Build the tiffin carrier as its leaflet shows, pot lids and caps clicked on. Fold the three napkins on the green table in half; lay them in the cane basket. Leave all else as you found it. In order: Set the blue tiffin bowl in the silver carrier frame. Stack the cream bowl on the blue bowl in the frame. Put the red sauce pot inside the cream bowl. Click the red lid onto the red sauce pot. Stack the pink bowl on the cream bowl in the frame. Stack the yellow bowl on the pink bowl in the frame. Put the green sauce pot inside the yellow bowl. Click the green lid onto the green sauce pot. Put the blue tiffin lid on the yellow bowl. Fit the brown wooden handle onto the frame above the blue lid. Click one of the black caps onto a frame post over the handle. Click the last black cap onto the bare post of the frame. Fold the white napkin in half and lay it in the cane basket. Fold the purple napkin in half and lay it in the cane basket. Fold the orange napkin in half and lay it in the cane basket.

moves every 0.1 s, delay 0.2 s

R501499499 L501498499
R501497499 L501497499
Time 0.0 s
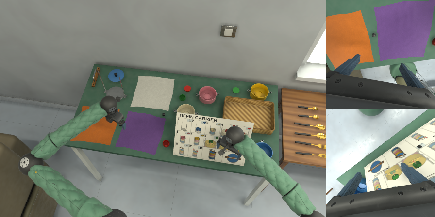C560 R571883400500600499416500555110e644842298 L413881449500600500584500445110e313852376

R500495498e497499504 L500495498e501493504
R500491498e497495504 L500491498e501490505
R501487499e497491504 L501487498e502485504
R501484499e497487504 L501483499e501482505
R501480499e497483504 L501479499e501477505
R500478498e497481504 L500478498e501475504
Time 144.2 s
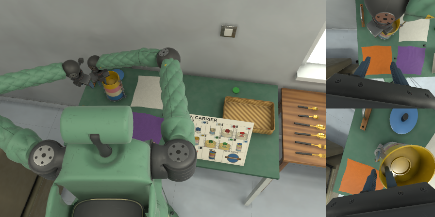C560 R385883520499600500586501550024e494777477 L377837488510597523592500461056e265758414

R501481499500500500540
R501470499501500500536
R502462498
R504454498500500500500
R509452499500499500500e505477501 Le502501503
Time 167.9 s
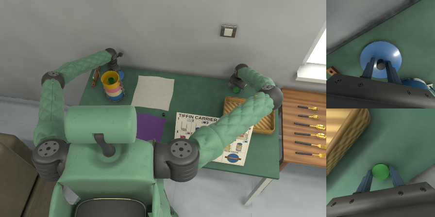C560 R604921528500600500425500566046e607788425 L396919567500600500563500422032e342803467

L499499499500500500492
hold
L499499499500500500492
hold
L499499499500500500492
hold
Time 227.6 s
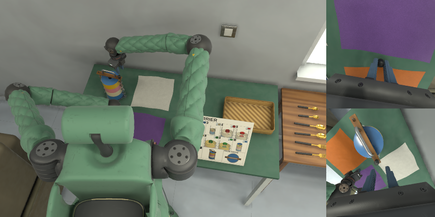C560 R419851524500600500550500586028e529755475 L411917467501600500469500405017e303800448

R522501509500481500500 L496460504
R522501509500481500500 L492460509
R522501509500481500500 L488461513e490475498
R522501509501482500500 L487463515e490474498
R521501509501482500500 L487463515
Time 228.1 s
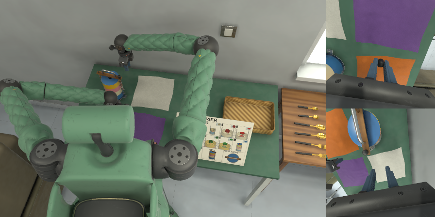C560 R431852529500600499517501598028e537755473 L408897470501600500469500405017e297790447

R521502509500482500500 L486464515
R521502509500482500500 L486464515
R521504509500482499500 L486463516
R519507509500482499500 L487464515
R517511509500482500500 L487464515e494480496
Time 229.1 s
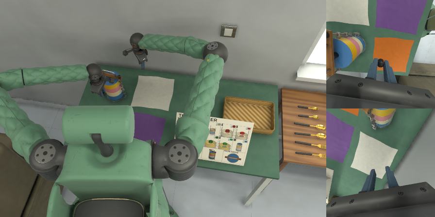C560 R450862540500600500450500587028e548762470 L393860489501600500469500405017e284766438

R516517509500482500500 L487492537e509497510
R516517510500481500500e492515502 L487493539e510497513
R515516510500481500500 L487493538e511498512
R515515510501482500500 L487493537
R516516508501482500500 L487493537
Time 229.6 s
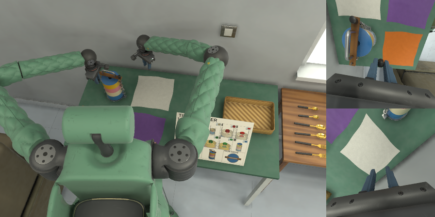C560 R458871546500600499424501565028e549768469 L385854508501600499469500405017e284762439

R515515509500482500500 L489494537
R513513508500483500500 L493498535
R511512507500485500500 L498504529
R510509505501489500500 L502506521e520505519
R507505503501493500500e492512501 L504505513e517505516
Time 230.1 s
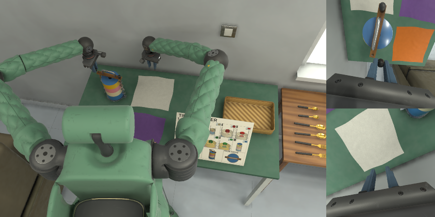C560 R465880551500600499407500537028e550774469 L380852528501600499469500405017e289762443

R504501500500496500500e488508503 L503501506
Re489507502 L501499501
R500499498
hold
hold
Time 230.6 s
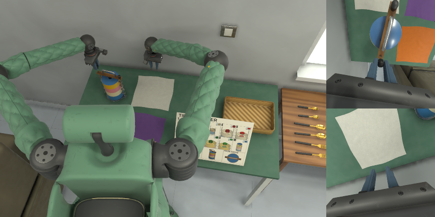C560 R467883552500600500404500528028e550776468 L380855533501600500469500405017e293763447

L502501499
L502503499
L501506499
L501508499
L501510498
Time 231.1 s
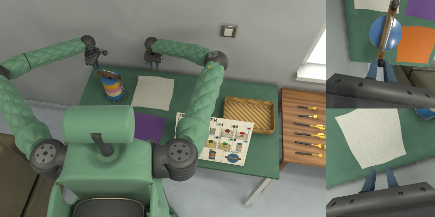C560 R467883552500600500404500528028e550776468 L381856534501600500469500405017e293764447

L501510499
L501509499
L502508499
L502507499
L501505499
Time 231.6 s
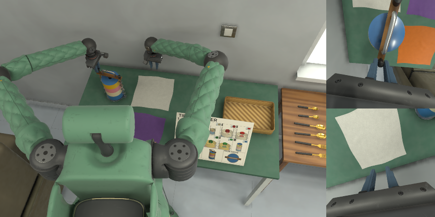C560 R467883552500600500404500528028e550776468 L381862534501600500469500405017e294767448

hold
hold
L501498498
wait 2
L501499499
hold
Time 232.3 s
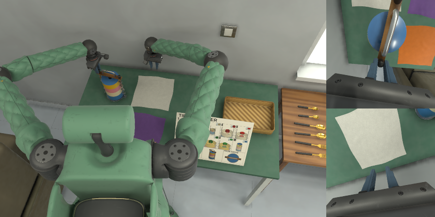C560 R467883552500600500404500528028e550776468 L381864534501600500469500405017e294768448

L501500499
L501501499
L501501498
L501501498
hold
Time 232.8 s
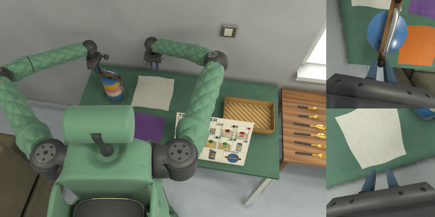C560 R467883552500600500404500528028e550776468 L381865534501600500469500405017e295768448

L501502499
hold
hold
hold
L501503498
L501504498
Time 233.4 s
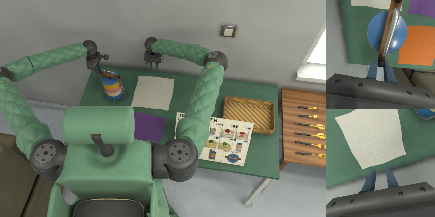C560 R467883552500600500404500528028e550776468 L381865534501600500469500405017e295769448

L501505498
hold
hold
L501505498
L501506498
hold
L501507498
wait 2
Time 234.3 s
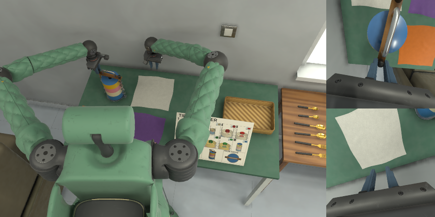C560 R467883552500600500404500528028e549776468 L381866534500600500469500405017e295769448

hold
L501506498
L501505498
L501503498
L501501498e508501507
L501499498e508500507
L502497498e507503506
L501496499
L501495498
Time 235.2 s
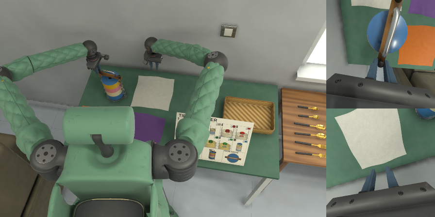C560 R467883552500600499404500528028e550777468 L381866534501600500469500405017e295768449

hold
hold
hold
L501497499500500500513
L501498499
L501498499
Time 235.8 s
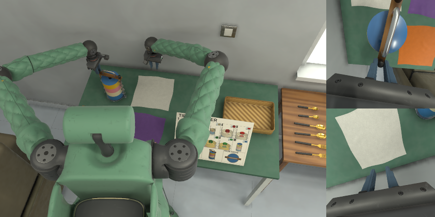C560 R467883552500600500404500528028e550776468 L381866533501600500469500405017e295768448

hold
hold
hold
hold
hold
hold
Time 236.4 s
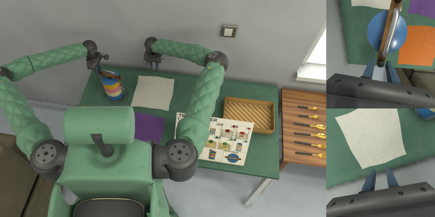C560 R467883552500600500404500528028e550777468 L381865534501600500469500405030e295768448

R501498499500500500512 L501491498500500501510
L501481498
L501469499
L503463498500499500500e503488503
R501498498 L512466490500494500500e506488505
L522473483500488500500e507492506
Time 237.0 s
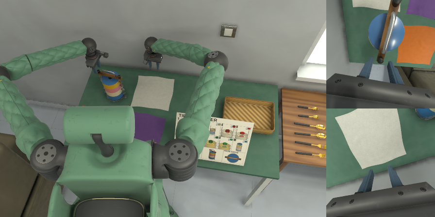C560 R467883553500600499404500528040e550777468 L381859534500600500469500405040e294765448

L529486477500483500500e510500509
L532494475500481500500e513502511
L533501474500481500500e514504512
L533502474500481500500e514505512
L531499475500481500500e516503513
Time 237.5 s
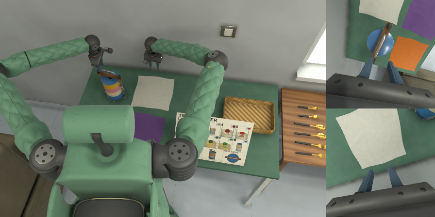C560 R467882552500600500404500528040e550776468 L391848525500600500491500400040e295760448

L531501473499481500500e516505513
L532500474499482500500e519507515
L533499476500481500500e519504515
L532503481500481500500
L531505486500481500500
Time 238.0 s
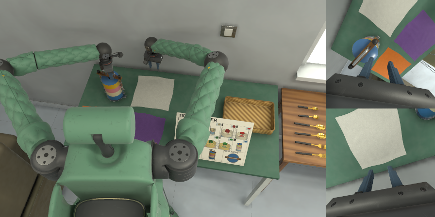C560 R467882552500600499404500528040e550776468 L408849511500600500526500404040e300760453

L530505493500482500500
R501499499 L530507497500481500500
R501503500 L530507498500481500500e529511518
R501507500501499500500 L530507498500481500500e528508517
R501512500501498500500 L530507498500481499500
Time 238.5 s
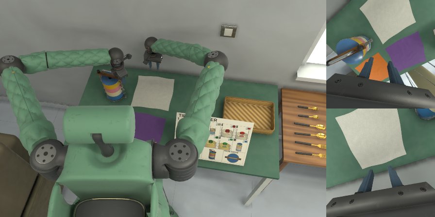C560 R467883552500600499404500528040e549776468 L424852505500600500558500419040e311763460

R501516501500497500500 L530506499500481500500
R500521503500496500500 L529506499500482500500
R500525503500496500500 L528508498501482500500
R500526503500496500500 L529510498501481500500e530513513
R500526502500496500500 L528514499500481500500e530515512
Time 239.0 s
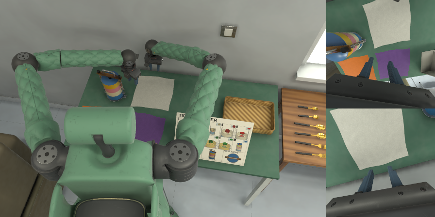C560 R467889553500600500403500525040e547782469 L438856505500600500581500441040e324766467

R501525502501497500500 L522528499500485500500e526524509
R501527501501497500500 L517544499500489500500e525533507
R500526501 L512550499500492499500e523534505
R499525499 L509552500501494499500
R500523499 L508551499501495500500
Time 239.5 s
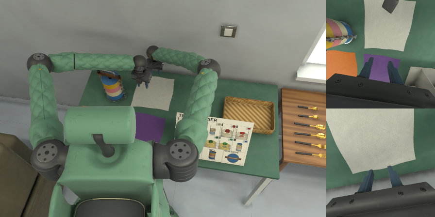C560 R468906556500600500402500518040e542791469 L453870504499600500596501470040e337775472

R500519499 L508551499501495500500e521537500
R500514499 L508552499500495500500e522536499
R500508499 L506550500500495500500e521535498
R500504498 L504547499e520533497
L501541499
